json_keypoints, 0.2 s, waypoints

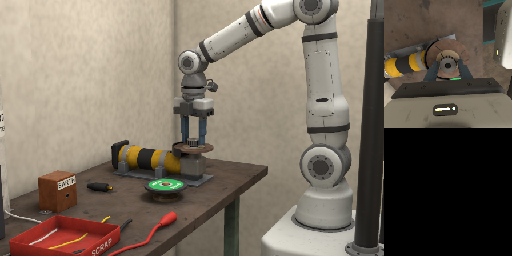R 442 9 966, 0 0 -100, -99 15 0, 48. Camera -270 1374 1313, 46 -87 -20, -89 -47 0
{"arm": {"points": [442.6, 9.2, 1085.7, 476.1, 3.6, 965.7, 408.8, 13.6, 965.7]}}

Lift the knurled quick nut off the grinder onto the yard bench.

{"arm": {"points": [442.3, 8.7, 1086.1, 468.9, -13.1, 966.2, 416.1, 29.8, 966.0]}}
